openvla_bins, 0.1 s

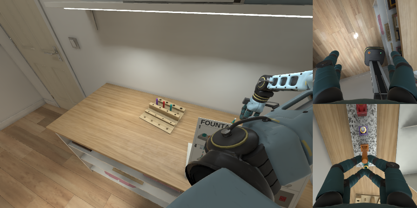R 487 78 658, 1 75 66, -43 60 -68, 7, tips 18 -12 130, 19 11 130, -19 5 129, -19 -5 129. L -477 167 255, 0 75 66, 70 -47 54, 112, tips 19 66 131, 19 -66 131, -19 -66 131, -19 66 131. Base. Head -46 41. Camera 634, 0 -75 -66

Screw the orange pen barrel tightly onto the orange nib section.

129 127 129 128 139 139 0 128 128 128 128 128 128 128 128 128 128 128 128 128 128 128 128 128 128 255 128 128 128 128 128 128 128 128 128 128 128 128 128 128 128 128 128
